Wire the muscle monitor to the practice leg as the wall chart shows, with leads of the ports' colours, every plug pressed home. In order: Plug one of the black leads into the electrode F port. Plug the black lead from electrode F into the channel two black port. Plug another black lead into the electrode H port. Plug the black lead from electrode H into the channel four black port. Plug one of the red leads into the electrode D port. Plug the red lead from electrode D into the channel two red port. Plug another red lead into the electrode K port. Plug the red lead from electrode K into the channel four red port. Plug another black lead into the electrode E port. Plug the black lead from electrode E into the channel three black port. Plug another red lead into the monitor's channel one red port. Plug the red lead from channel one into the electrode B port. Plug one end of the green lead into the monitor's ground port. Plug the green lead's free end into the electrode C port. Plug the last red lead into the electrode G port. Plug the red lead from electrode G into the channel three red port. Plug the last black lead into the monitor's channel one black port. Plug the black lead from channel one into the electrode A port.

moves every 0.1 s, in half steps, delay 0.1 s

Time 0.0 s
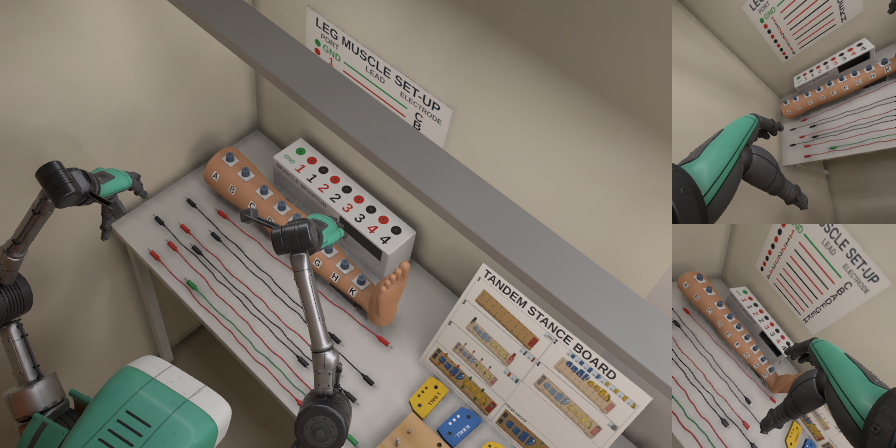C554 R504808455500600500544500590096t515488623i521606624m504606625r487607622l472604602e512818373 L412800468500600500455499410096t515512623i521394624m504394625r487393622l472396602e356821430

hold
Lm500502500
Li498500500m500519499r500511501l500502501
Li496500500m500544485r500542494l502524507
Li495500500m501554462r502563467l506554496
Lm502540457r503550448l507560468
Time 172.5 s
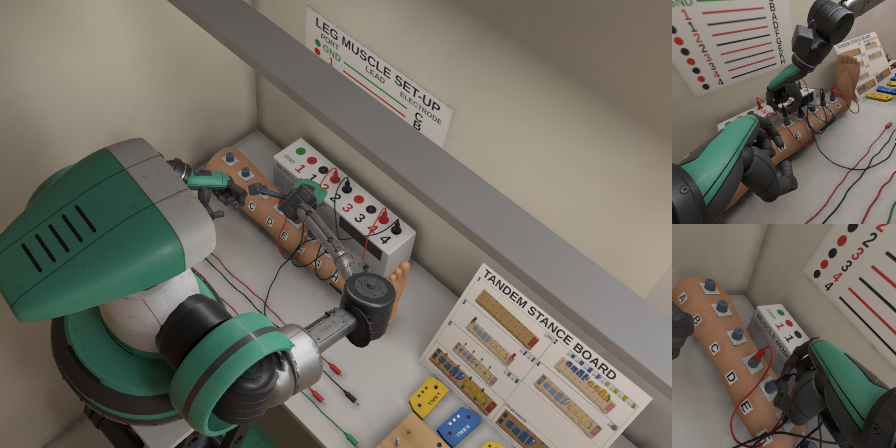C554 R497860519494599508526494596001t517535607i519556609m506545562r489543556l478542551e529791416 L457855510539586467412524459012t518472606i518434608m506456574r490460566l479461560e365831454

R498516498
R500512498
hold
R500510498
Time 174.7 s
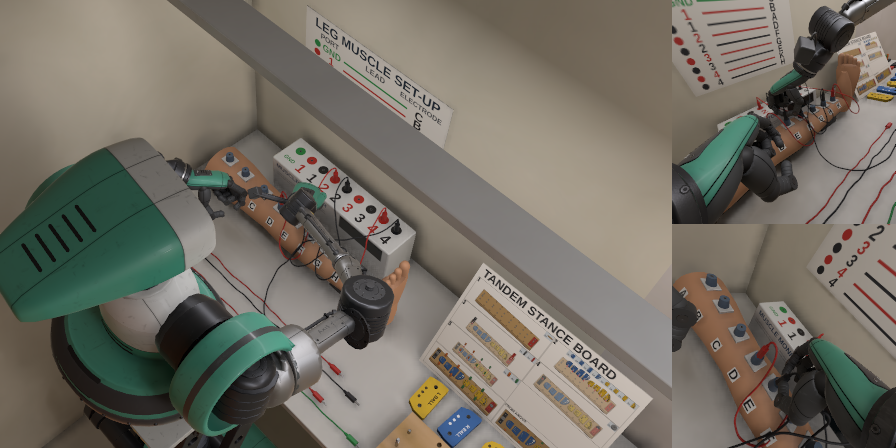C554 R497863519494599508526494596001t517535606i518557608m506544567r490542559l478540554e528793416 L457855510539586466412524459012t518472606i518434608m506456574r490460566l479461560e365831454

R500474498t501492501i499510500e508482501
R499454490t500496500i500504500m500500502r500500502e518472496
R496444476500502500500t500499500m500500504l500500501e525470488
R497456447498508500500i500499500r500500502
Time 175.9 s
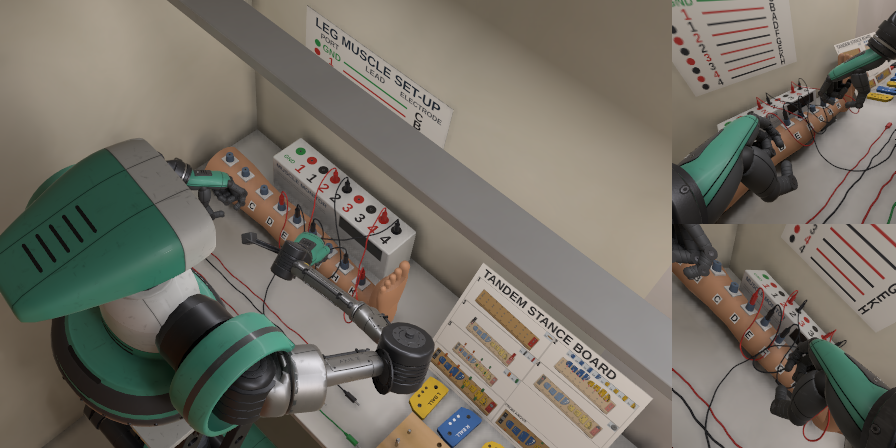C554 R501861479497600506545496589012t518528607i518566607m506543574r490540566l478539560e544792392 L457855510539586466412524459012t518472606i518434608m506456574r490460566l479461560e365832454

R518550393496516500500e509518427
R518552395496516498500e507516426
R518556399496516498500e503518428
R517560403496516498500e499516432
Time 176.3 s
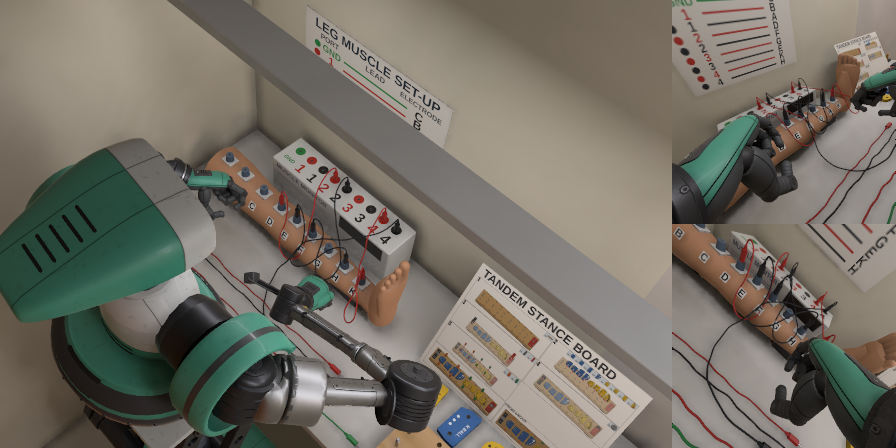C554 R504872457499600504555498584012t518528607i518566607m506543574r490540566l478539560e547795376 L457855510539586466412524459012t518472606i518434608m506456574r490460566l479461560e365832454

R519564405496516500500
R516568413496514500500
R513570425496514500500
R509558449496512498500
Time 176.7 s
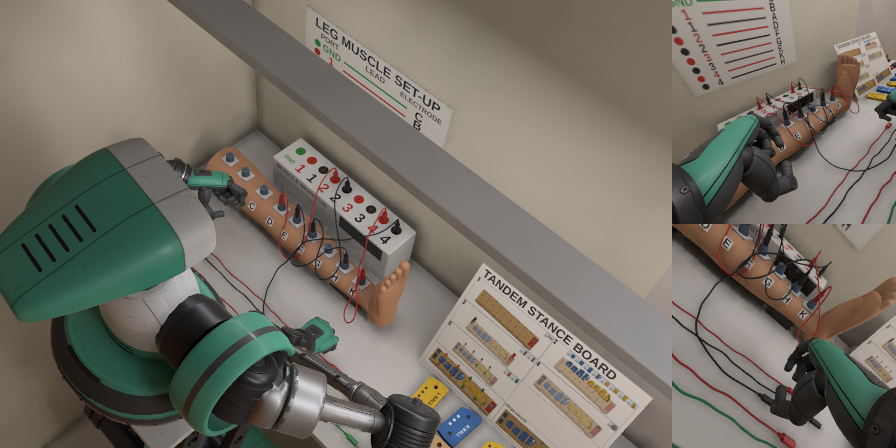C554 R508885438499600502563499578012t518528607i518566607m506543574r490540566l478539560e546799363 L457855510539586466412524459012t518472606i518434608m506456574r490460566l479461560e365831454

R507540471
R503520488
R502506496500502500500e502498504
R500500500
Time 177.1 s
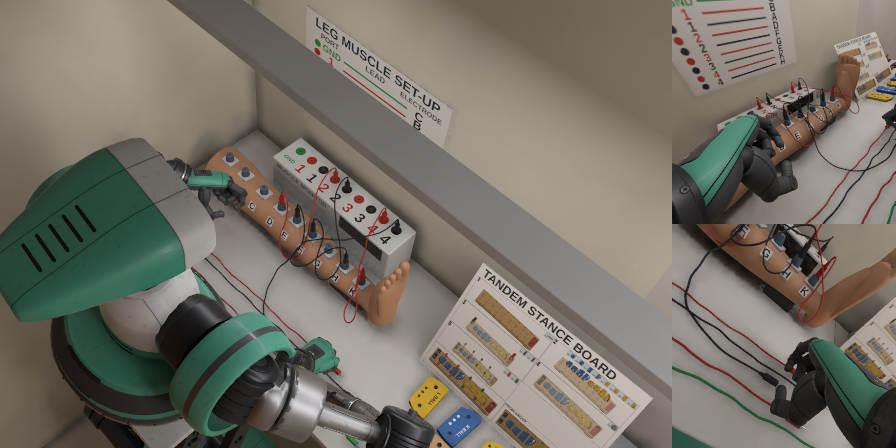C554 R509892433500600500566500575012t518528607i518566607m506543574r490540566l478539560e544802359 L457855510539586466412524459012t518472606i518434608m506456574r490460566l479461560e365831454

hold
hold
R498506498
R498514498
R498524498
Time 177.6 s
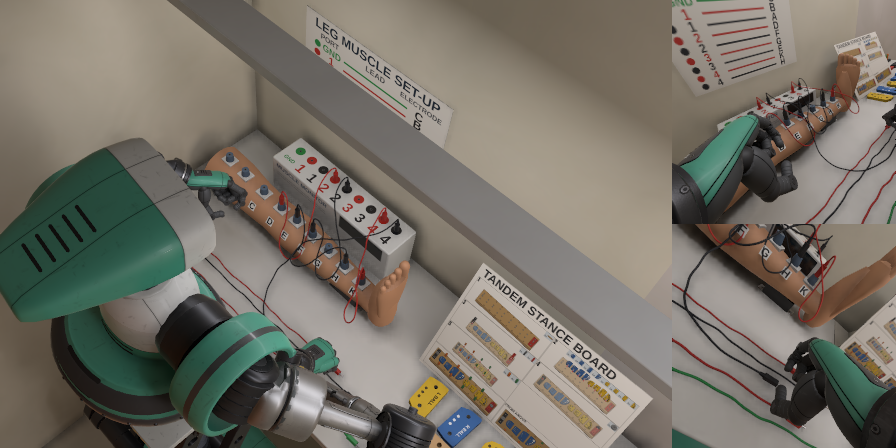C554 R509893433500600500567499574012t518528607i518566607m506543574r490540566l478539560e544802360 L457855510539586466412524459012t518472606i518434608m506456574r490460566l479461560e365831454

R498530498498502500500
R496528498
R498522498t500503500i500498501
R500514500t500505500i501496501
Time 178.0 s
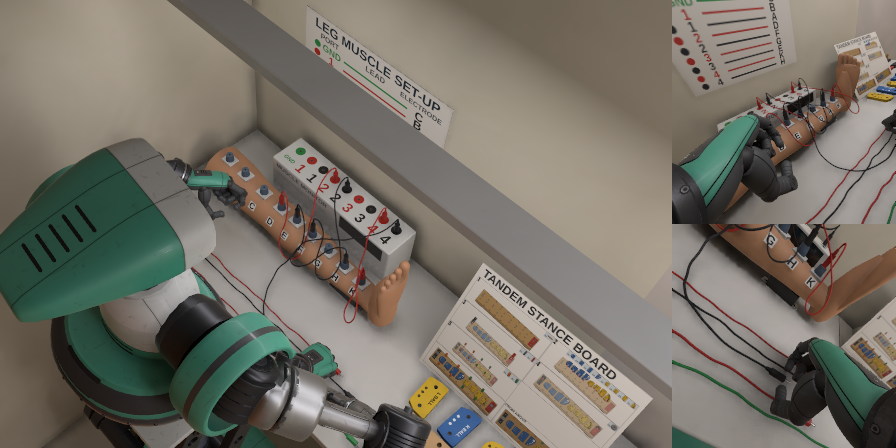C554 R508898432500600499568500574012t518528607i518566607m506543574r490540566l478539560e542805361 L457855510539586466412524459012t518472606i518434608m506456574r490460566l479461560e365831454

R500510500i501495500
Ri501495500
Ri500495500
Rt499501500i499501500
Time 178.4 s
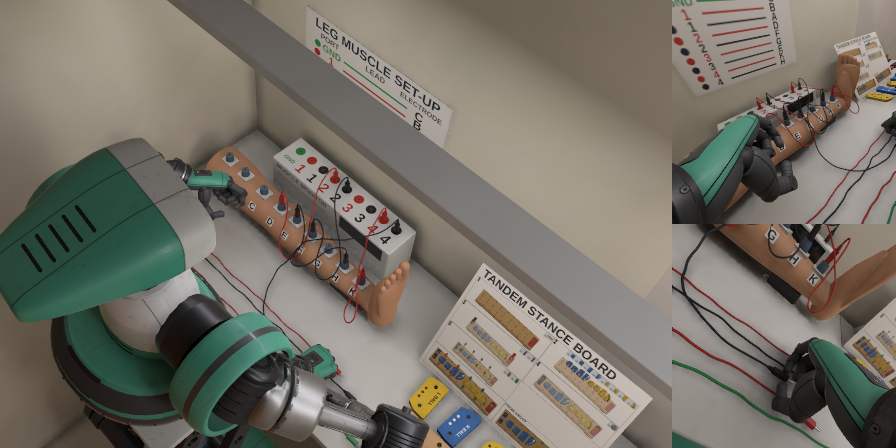C554 R509900432500600500568500574005t518532607i518562608m506543574r490540566l478539560e542806362 L457855510539586467412524459012t518472606i518434608m506456574r490460566l479461560e365831454

Rt500502500
Rt500503500
Rt500503500
R502498500t500503500
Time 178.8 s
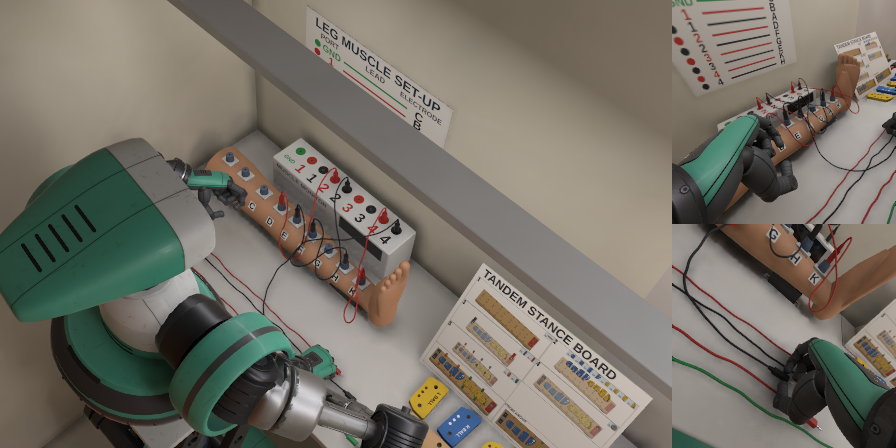C554 R508900432500600500568500574003t517534607i518562607m506543574r490540566l478539560e542806362 L457855510539586466412524459012t518472606i518434608m506456574r490460566l479461560e365831454

R502494500
R502484502502500502500t500502500
R500476502t500498499i500499500
R500480500t501500498i501496499m500500499r500500499l501500499
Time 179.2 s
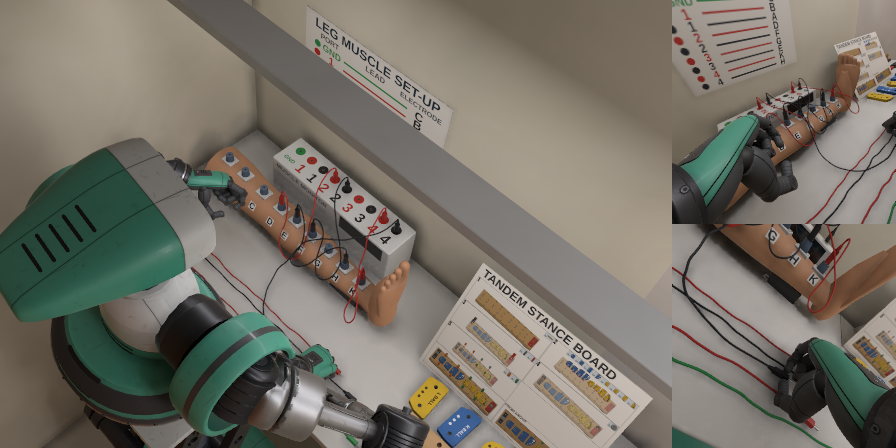C554 R508899432500600500568500574001t517537607i518563608m506543574r490540566l478539560e542805361 L457855510539586466412523459012t518472606i518434608m506456574r490460566l479461560e365831454

Rt501503497i501494497m500500497r500500497l501500497
Rt500502501i500496501m500500501r501500500l501500500
Ri500497501r500500501l500500501
R500496502502500502500t499500502i500497502m500500502
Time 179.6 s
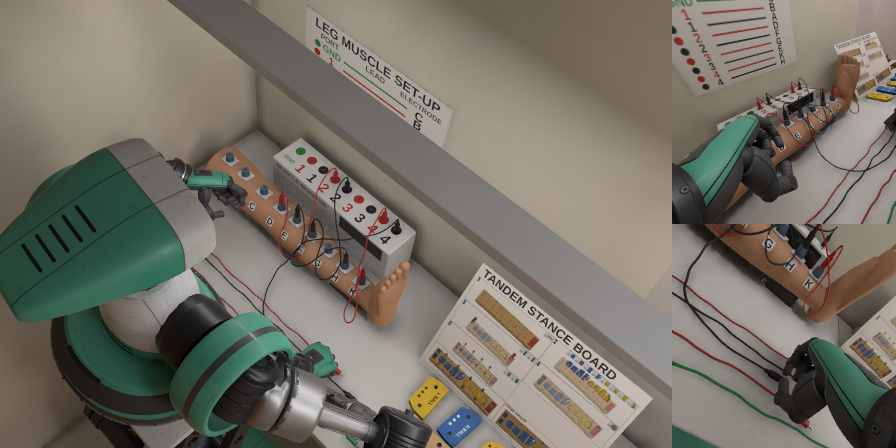C554 R508896432499600500568500574000t518538605i519558606m507543572r490540564l479539558e543804360 L457855510539586466412524459012t518472606i518434608m506456574r490460566l479461560e365831454

R501472508507500507500t500501500i501495500e509480489
R503442514515502513500t500503500i501495500e515464473 L500498498
R504420524520502522500t500504500e516454459 L509492493500500498500
R505412533524502526500t500504500i500498500e515450453 L519482486498502498500
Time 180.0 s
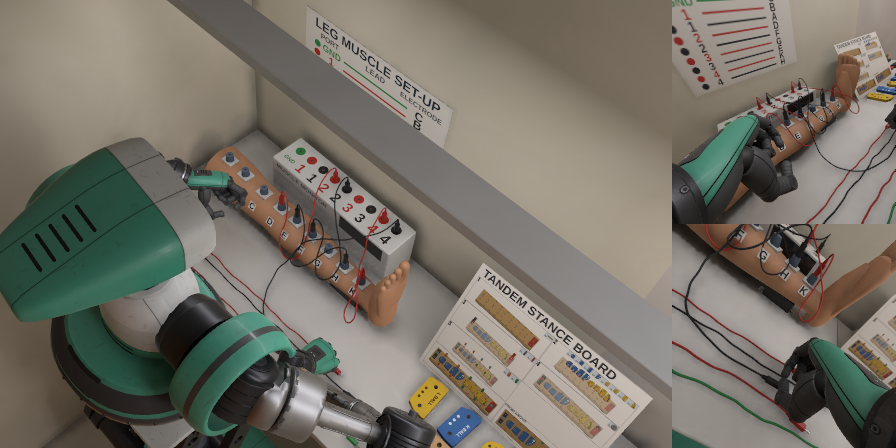C554 R508891434495600505568500574000t518539606i519553608m507543574r490540566l479539559e544801357 L457855510539586466412524459012t518472606i518434608m506456574r490460566l479461560e365831454

R506408541525500529500t500501498i500497498e510452457 L541466472498504496500
R506410547527502529500t500502498i500496498m500500498r500500498l500500498e506458462 L560450458496504496500
R503414549527502529500m500500497r500500497e503466470 L573442449497504494500
R503414551527502529500m500500497r500500497l501500497e502470478 L578438445497506494500
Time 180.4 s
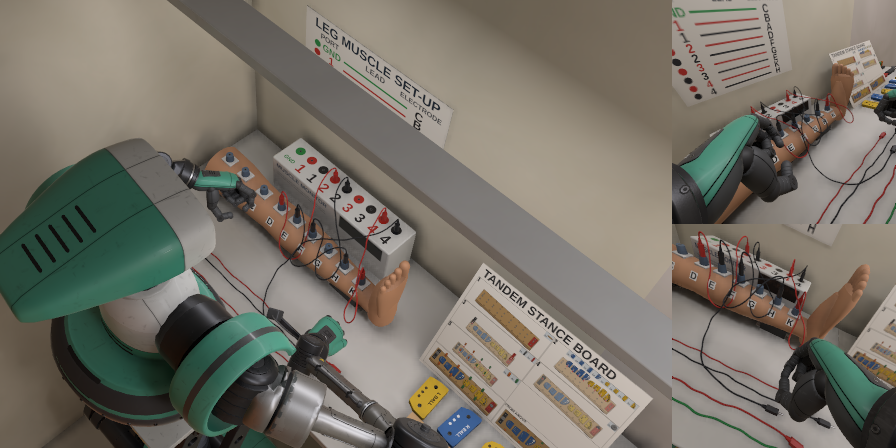C554 R509873442476594523569500573000t517540606i519552608m507543574r490540565l479539559e546791349 L465849504540584464412525460012t518472606i518434608m506456574r490460566l479461560e367833455

R503416555527502529500m500500497r500500497l501501498e501478486 L578440443495506491500
R501418556527502529500m500500497r500501498e503480492 L580440441495506491500
R500422558527500529500l500501499 L580446439495506493500
R500424560528500527500m500501498 L582450438497506494500e565518512
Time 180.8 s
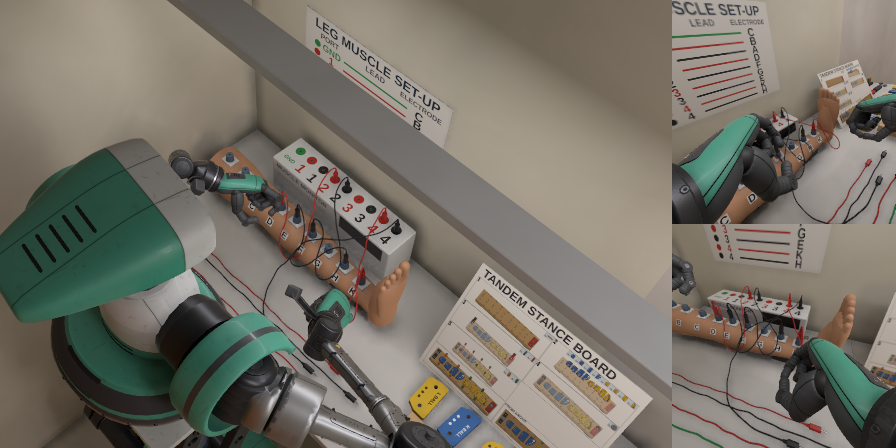C554 R508855454459582540570500572000t517540606i519552608m507543570r490541562l479540556e547786346 L481836492543581460412528463012t518472606i518434608m506456574r490460566l479461560e376836459

R496430562526502527500t501502499r500500499 L580464439497504494500e566520502
R492438562524502526500 L578476441497504492500e561516494
R491456549518502520500 L561490454497504494500
R493474533513502513500t500502499i501498499 L539498468
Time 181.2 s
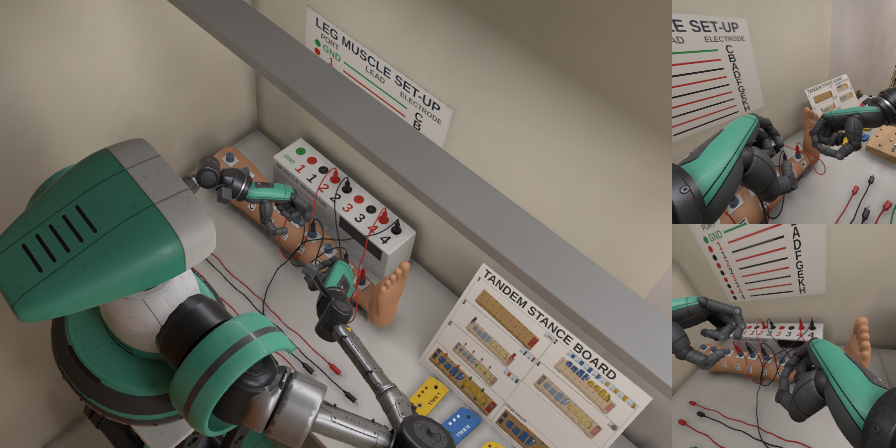C554 R507840467445564554570500571000t518540606i519551608m507544568r490541561l479540555e548786349 L497829480544579457411531465012t518472606i518434608m506456574r490460566l479461560e389839460

R494490518 L518502484498500498500
R497496508504500502500
hold
Rt500501499
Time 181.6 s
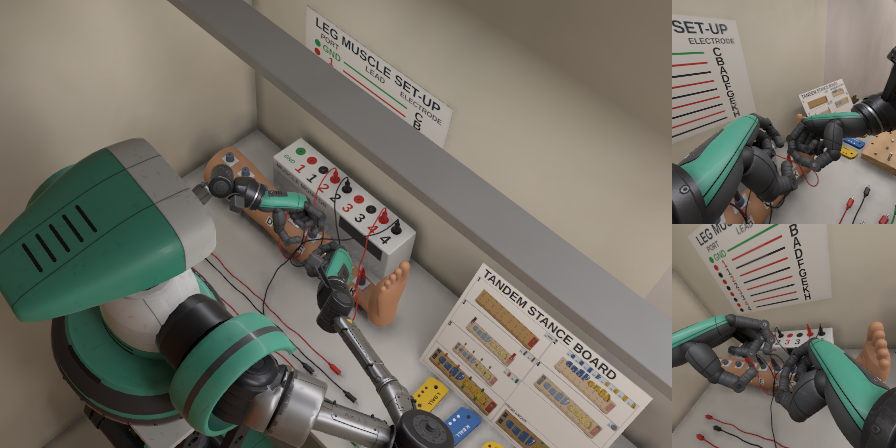C554 R506836472442558558571500571000t517540606i520552608m507544568r490541561l479540555e548788351 L503828475545577455412532466012t518472606i518434608m506456574r490460566l479461560e392840459

R500500498 L500500500
R501506492496500498500t500498499i500502499m500499501r500500501
R502516484493500493500t500493500i499509500m499499504r500500502l500500502
R501532470487500487500t500489501i499514500m499500506
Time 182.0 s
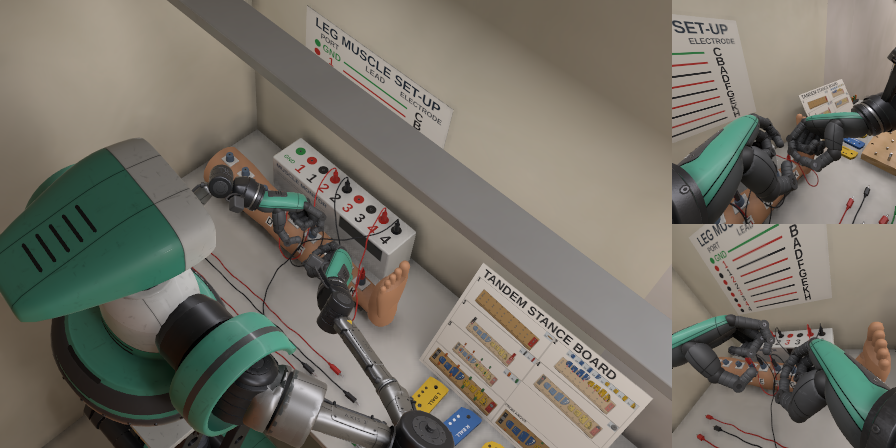C554 R506837472442558557571500571000t517539606i520552608m507544568r490541561l479540555e548788351 L503828475545577455412532466012t518472606i518434608m506456574r490460566l479461560e392840459

R502546456482498480500t500490502i498512500r500500502
R503556446478498476500t500494500r500500502l500500502
R502562442476498474500r500500502
R502566442474498473500t500500499i499500500r500500502e499498494
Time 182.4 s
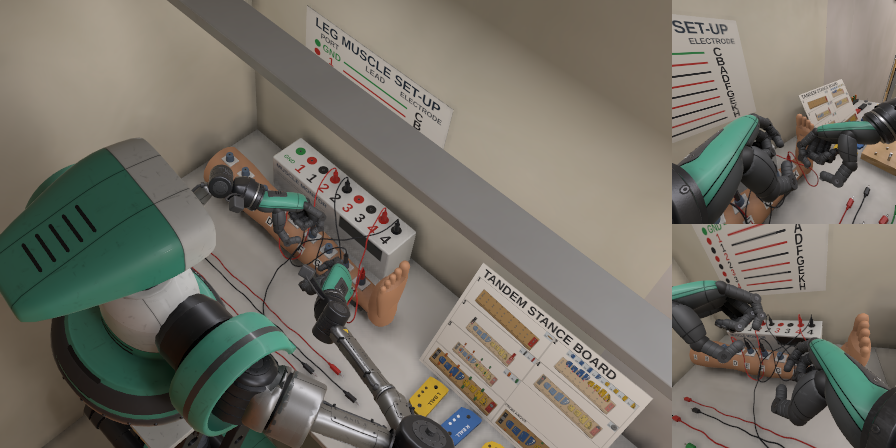C554 R507846463450571550570500571012t517528607i518566608m506544574r490541564l478540557e547787348 L503828475545577455412532466012t518472606i518434608m506456574r490460566l479461560e392840459

R502566442474498473500l500499501
R501566446474498473500r500499501
R501570446474500473500l501499501
R501572448474500473500e500518516
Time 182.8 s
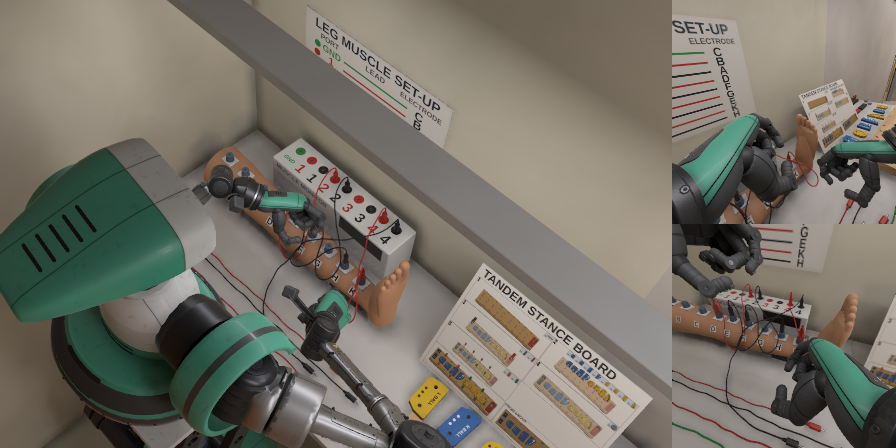C554 R508860451464587535569499572012t517528606i517566608m506544574r490541566l478539559e547788347 L503828475545577455412532466012t518472606i518434608m506456574r490460566l479461560e392840459

R501572448472498473500
R501574452472498473500
R500576456474498473500
R500576462476498474500
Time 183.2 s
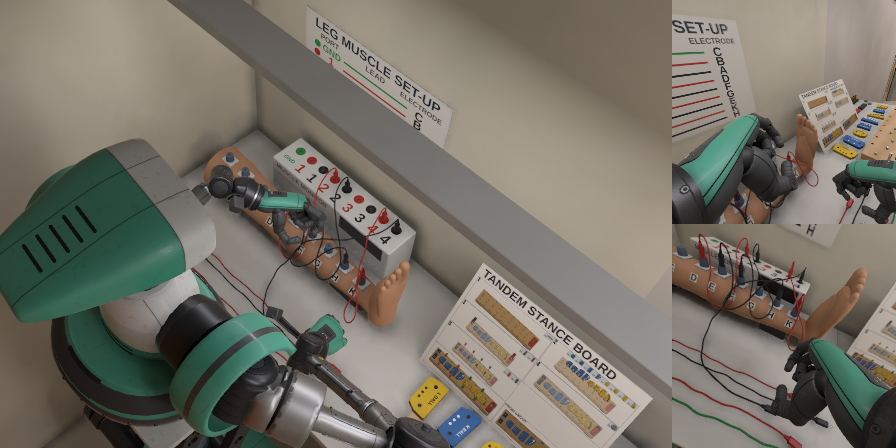C554 R509875440481597518569500573012t517528606i517566608m506544574r490540566l479539560e546792350 L503828475545577455412532466012t518472606i518434608m506456574r490460566l479461560e392840459

R499572470478498476500e492538545
R498556480482500482500
R499538490487500487500
R498518496
